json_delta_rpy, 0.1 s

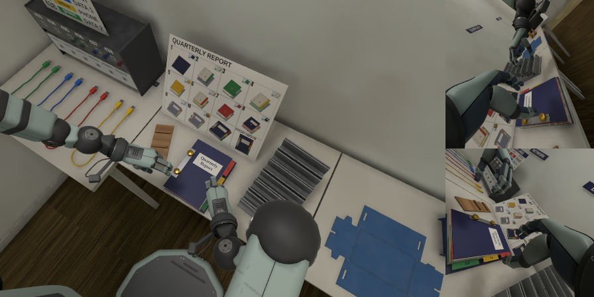R 443 -28 142, 34 29 -89, 69 56 45, 50, tips 13 8 105, 20 70 106, 5 71 105, -8 33 56. L 423 143 156, 10 -28 -95, -35 89 -30, 50, tips 13 -8 105, 20 -71 105, 5 -71 105, -9 -34 55. Base. Camera 306 -150 841, 36 22 -91, 48 -88 -2

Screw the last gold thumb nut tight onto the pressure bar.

{"done": true}
